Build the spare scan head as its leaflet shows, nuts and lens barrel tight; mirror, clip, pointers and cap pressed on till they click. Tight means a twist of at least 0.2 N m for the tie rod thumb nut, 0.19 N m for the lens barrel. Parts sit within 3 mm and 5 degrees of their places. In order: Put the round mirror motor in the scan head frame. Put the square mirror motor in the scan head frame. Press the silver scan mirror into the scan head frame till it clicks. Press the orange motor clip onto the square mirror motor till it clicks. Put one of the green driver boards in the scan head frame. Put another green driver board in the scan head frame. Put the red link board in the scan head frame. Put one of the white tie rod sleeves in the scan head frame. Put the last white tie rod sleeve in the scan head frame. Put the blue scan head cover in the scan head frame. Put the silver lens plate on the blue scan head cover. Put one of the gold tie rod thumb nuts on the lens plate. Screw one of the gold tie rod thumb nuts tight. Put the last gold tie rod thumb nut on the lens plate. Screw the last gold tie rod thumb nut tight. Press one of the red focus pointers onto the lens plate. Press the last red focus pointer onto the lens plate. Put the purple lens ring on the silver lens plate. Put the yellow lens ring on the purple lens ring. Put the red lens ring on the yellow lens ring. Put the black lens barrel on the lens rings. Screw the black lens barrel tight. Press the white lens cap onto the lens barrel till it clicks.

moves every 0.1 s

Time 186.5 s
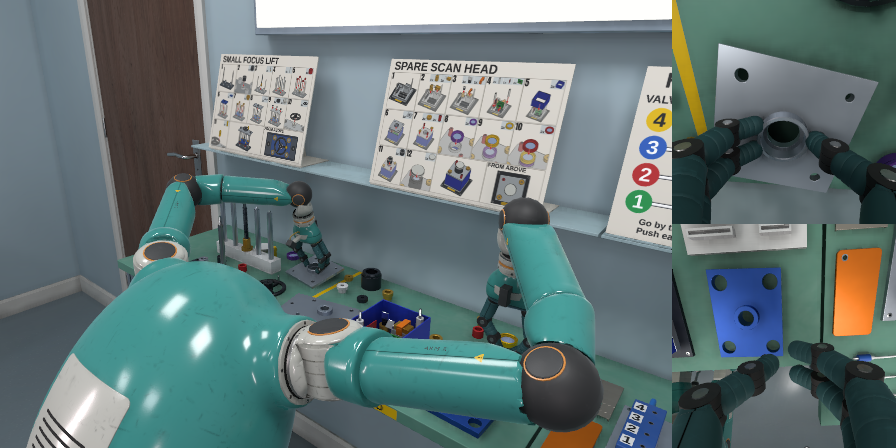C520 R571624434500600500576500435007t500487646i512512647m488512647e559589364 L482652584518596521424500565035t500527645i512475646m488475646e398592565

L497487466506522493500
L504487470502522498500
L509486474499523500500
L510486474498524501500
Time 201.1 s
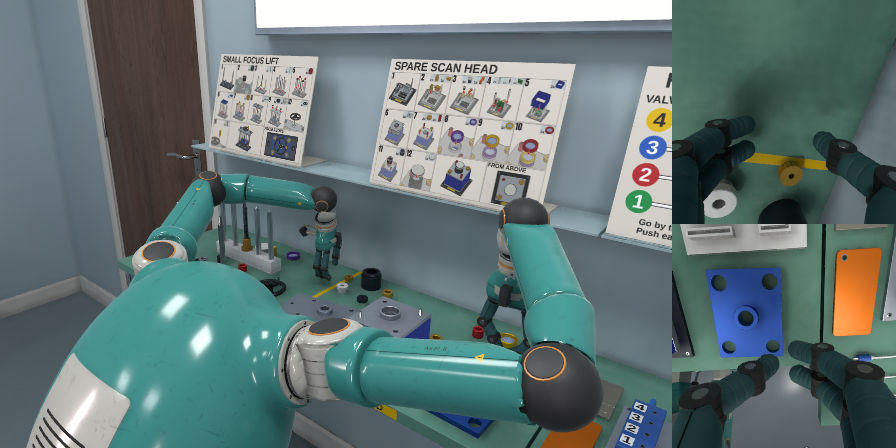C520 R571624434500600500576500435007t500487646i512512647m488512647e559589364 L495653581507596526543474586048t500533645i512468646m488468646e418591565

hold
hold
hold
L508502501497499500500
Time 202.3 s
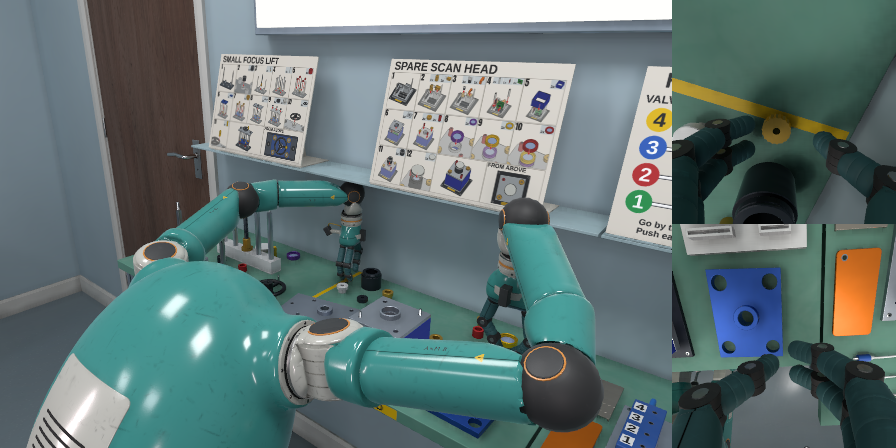C520 R571624434500600500576500435007t500487646i512512647m488512647e559589364 L510656580501600500543500590048t500533645i512468646m488468646e438597561

hold
L498503499501500501500
L497506499t500493499i500505499m500505499
L496506499t500497500i500503500m500503500
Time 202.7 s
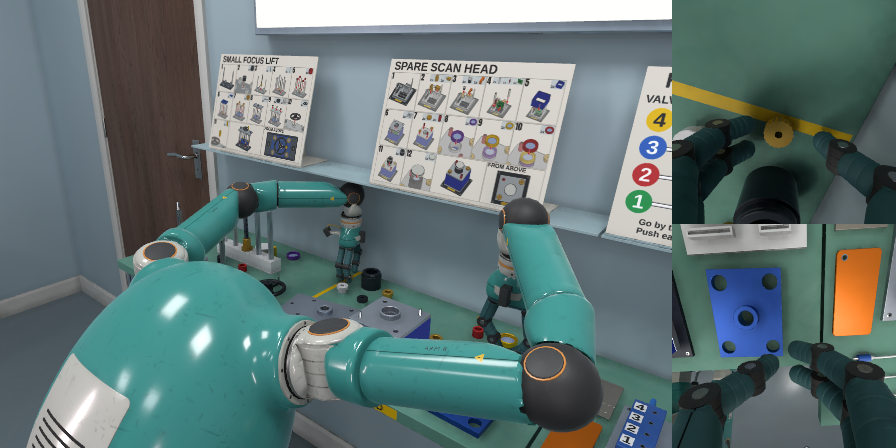C520 R571624434500600500576500435007t500487646i512512647m488512647e559589364 L509657580500600501543499590048t500533645i512468646m488468646e437597561

L497504499500501500500t500495500i500504500m500504500
L498502500t500487497i500511498m500511498
Lt500498500i500501500m500501500
Lt500503501m500499501
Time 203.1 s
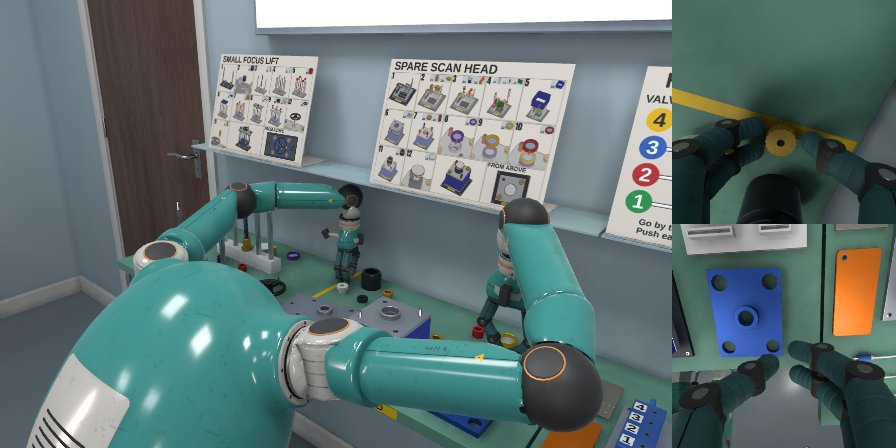C520 R571624434500600500576500435007t500487646i512512647m488512647e559589364 L508658580500600501544499590028t500522643i512477645m488477645e436597562

hold
Li500498501
L500501499
L501502499
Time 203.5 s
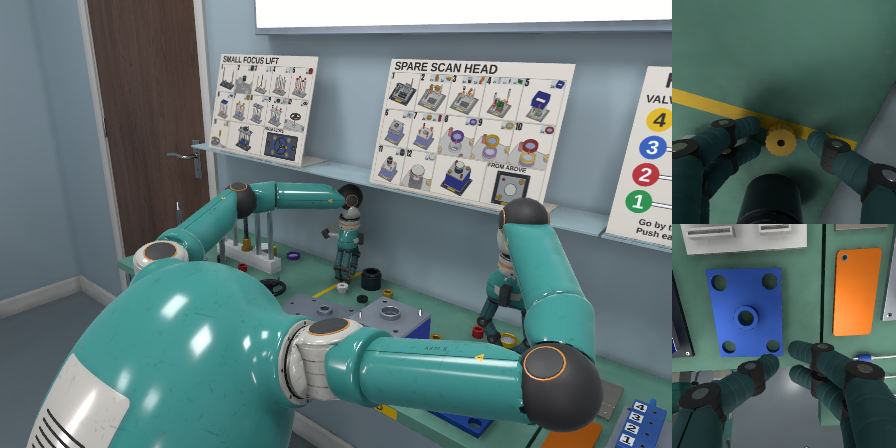C520 R571624434500600500576500435007t500487646i512512647m488512647e559589364 L508658580500600501544499590039t500528645i512473646m488473647e436597562

hold
L500502500
L500500500
Lm500499500
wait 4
Lt500495500i500505500m500505500
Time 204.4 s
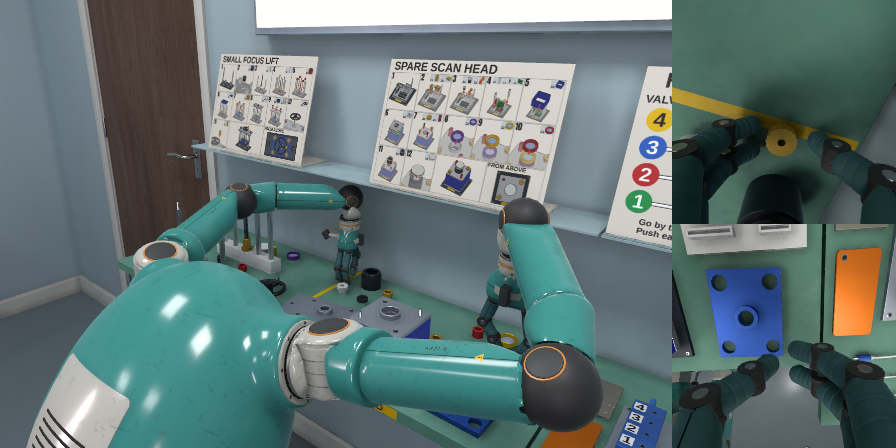C520 R571624434500600500576500435007t500487646i512512647m488512647e559589364 L508659580500600501544499590039t500528645i512473647m488472647e436598562

hold
Li500505500m500505500
Lt500495500i500505500m500505500
Li500505500m500505500
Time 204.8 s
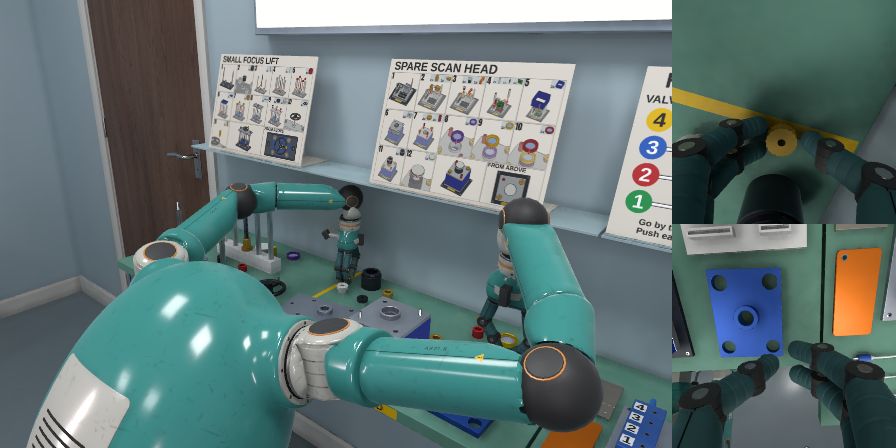C520 R571624434500600500576500435007t500487646i512512647m488512647e559589364 L508659580500600501544499590028t500523645i512478647m488478647e436598562

Lt500496500i500505500m500505500
Lt500496500i500505500m500505500
Lt500496500i500505500m500505500
Lt500501500i500505500m500500499
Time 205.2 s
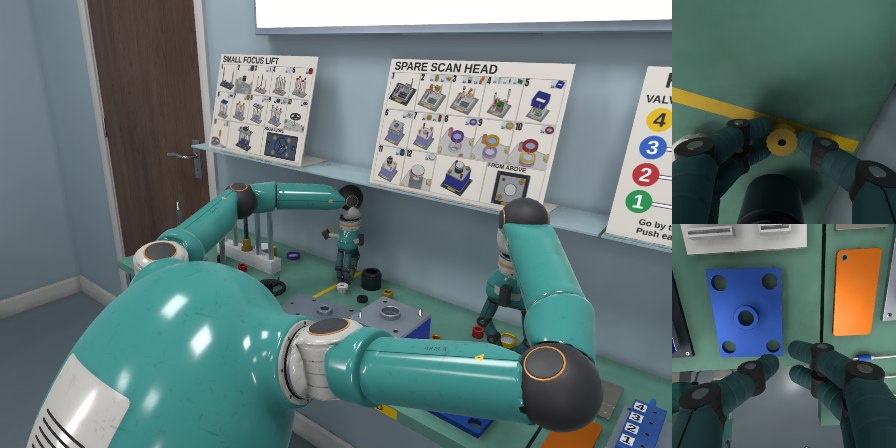C520 R571624434500600500576500435007t500487646i512512647m488512647e559589364 L508658580500600501544499590019t500519646i512484647m488482647e436597562

Lt500498499i500501499m500502499
Lt500493497i500504498m500505498
Lt500489496i500505497m500507498
Lm500507498
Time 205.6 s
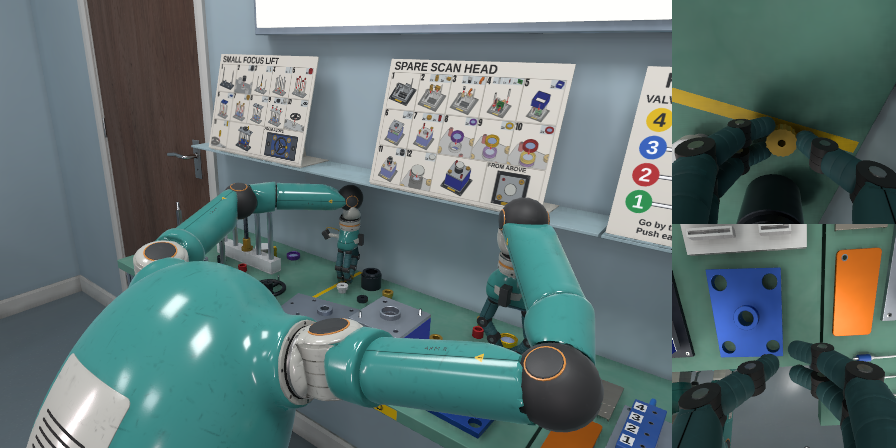C520 R571624434500600500576500435007t500487646i512512647m488512647e559589364 L508659580500600501544499590017t500518645i512485646m488483646e436598562

Li500506498
Lm500508498
hold
Li500507498
L497498499t500491497
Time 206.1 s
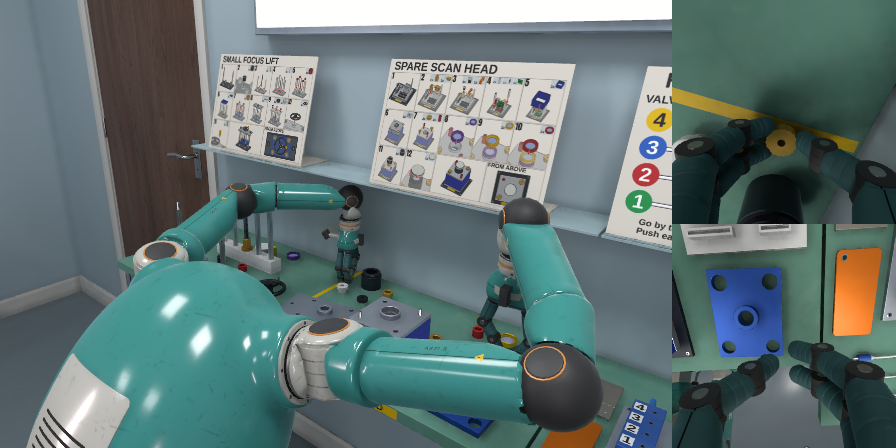C520 R571624434500600500576500435007t500487646i512512647m488512647e559589364 L508659580500600501544499590017t500517645i512485646m488483647e436598562

L492494497501500502500m500508497
L484492494501499503500
L473493491502498504500
L462496488502498506500
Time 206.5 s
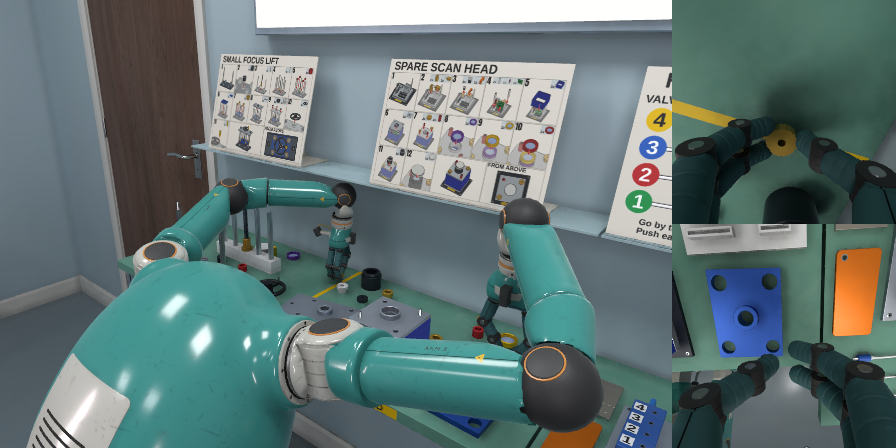C520 R571624434500600500576500435007t500487646i512512647m488512647e559589364 L501656577496600503543499590017t500518645i512485646m488483646e430595563

L456496484503498508500t500490496i500507497m500509497
L453495480503497508500t500489496i500508497m500510497
L452492473502494508500t500488496
L461488463501490506500
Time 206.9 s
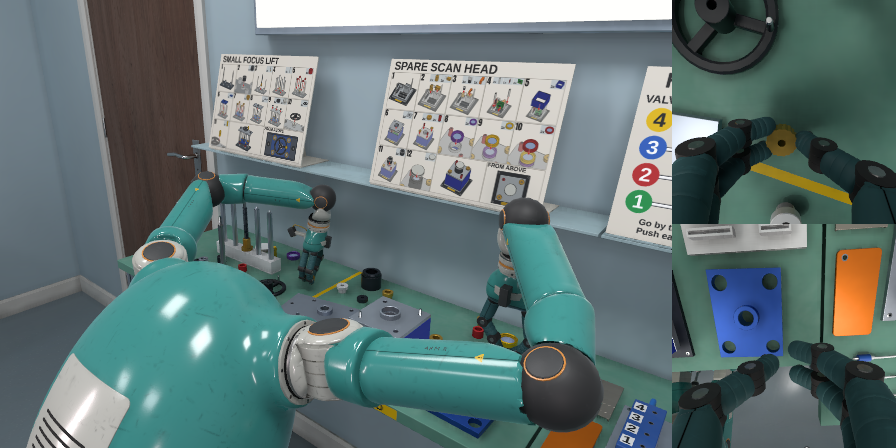C520 R571624434500600500576500435007t500487646i512512647m488512647e559589364 L479653567484599507536499593016t500517645i512485646m488483646e416591565

L482484453500484502500e488484496
L503482447498479497500
L520481447498477493500
L530481449498477491500
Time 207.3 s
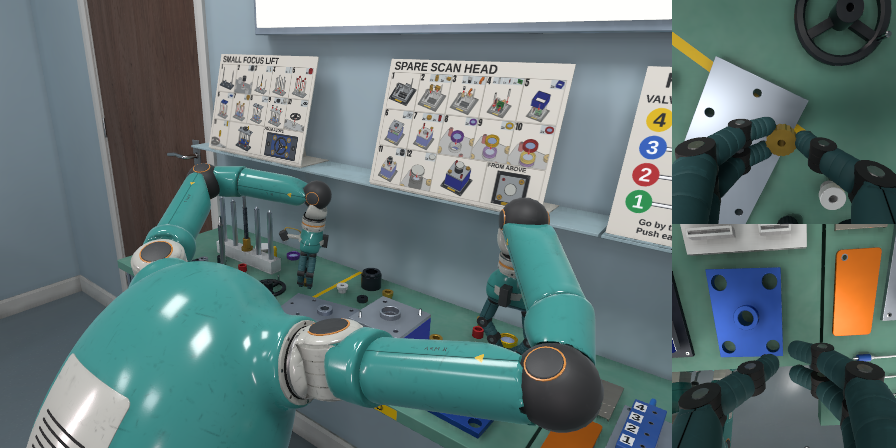C520 R571624434500600500576500435007t500487646i512512647m488512647e559589364 L482645545490599502507499600016t500517645i512485646m488483647e415585563

L534481449499478490500
L534482450500478490500
L534482450501478490500e529480486
L533482450502478490500e532478482
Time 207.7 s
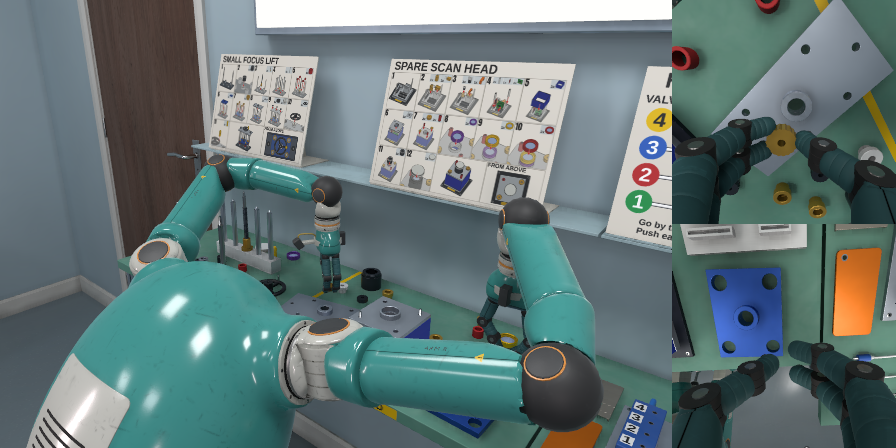C520 R571624434500600500576500435007t500487646i512512647m488512647e559589364 L496637523504600502475499597016t500517645i512485646m488483647e427578558

L533482450503478490500e535476477
L532482450502481491500e536476472
L529480449502488493500
L522479449501498497500
